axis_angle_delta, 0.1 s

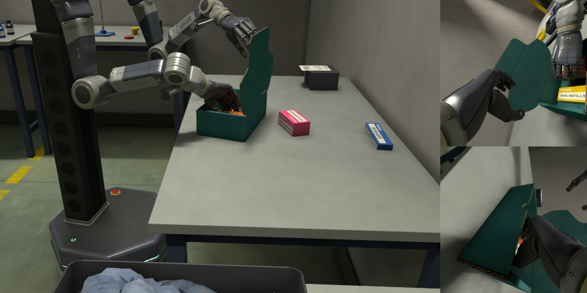R 554 -179 837, 61 -7 -79, 12 99 0, 49, tips 15 12 124, 20 76 126, 4 76 125, -13 76 121, -28 90 109. L 568 2 1006, 59 -21 -78, -41 76 -51, 61, tips 15 -9 124, 21 -85 125, 4 -85 126, -12 -85 122, -27 -83 111. Base. Camera 793 -1307 1299, -21 88 -44, 97 24 1

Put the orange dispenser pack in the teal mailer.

right position: 0.0 0.0 -0.2; gripper: 3.6; thumb: 0.0 0.0 0.0; middle: 0.0 0.1 0.0; little: 0.0 0.0 0.0
left position: 1.3 1.5 0.8; rotation: -0.67 0.13 0.73 8.9; gripper: 6.0; thumb: 0.0 0.1 0.0; index: 0.0 0.0 0.0; middle: 0.0 0.0 0.0; ring: 0.0 0.0 0.0; little: -0.1 -0.4 -0.1
base: 0.0 0.0 0.0
